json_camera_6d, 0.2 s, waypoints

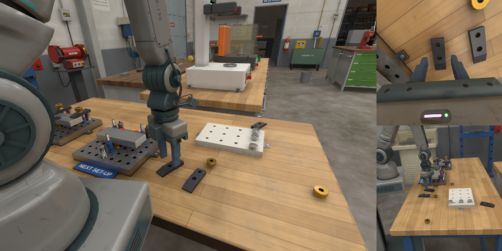R -53 91 510, 3 90 44, 69 30 -66, 46. Base. Camera 342, -3 -90 -44
{"arm": {"position": [-0.053, 0.091, 0.510], "rotation": [0.728, -0.320, 0.607, 0.685, 0.301, -0.664], "gripper": 0.046}, "base": [0.000, 0.000, 0.000]}

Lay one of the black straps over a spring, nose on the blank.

{"arm": {"position": [-0.053, 0.099, 0.514], "rotation": [0.720, -0.323, 0.614, 0.693, 0.297, -0.657], "gripper": 0.046}, "base": [0.000, 0.000, 0.000]}
